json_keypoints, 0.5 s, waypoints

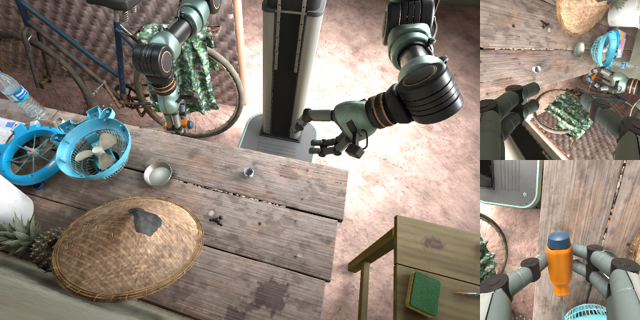R 404 -233 858, -3 3 -100, 98 18 -2, 24, tips 0 -21 145, 12 20 146, -12 20 147. L 480 136 1004, 0 -71 -71, 0 -71 71, 49, tips 0 34 145, 12 -32 146, -12 -33 146. Camera 856 131 1497, -49 -21 -85, -28 96 -7
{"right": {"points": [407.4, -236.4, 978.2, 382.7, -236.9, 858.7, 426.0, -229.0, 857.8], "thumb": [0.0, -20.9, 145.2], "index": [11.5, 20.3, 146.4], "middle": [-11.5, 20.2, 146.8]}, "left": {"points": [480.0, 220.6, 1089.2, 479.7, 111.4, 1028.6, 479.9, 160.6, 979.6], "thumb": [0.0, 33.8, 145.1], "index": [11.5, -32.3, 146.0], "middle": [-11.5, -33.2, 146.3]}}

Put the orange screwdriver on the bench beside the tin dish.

{"right": {"points": [402.2, -245.0, 884.3, 387.3, -248.0, 764.4, 416.1, -241.5, 764.3], "thumb": [0.0, -8.2, 140.5], "index": [11.5, 10.2, 143.5], "middle": [-11.5, 9.0, 143.0]}, "left": {"points": [480.2, 220.6, 1089.1, 479.8, 111.4, 1028.5, 480.1, 160.5, 979.6], "thumb": [0.0, 34.3, 145.0], "index": [11.5, -32.5, 146.0], "middle": [-11.5, -33.9, 146.3]}}
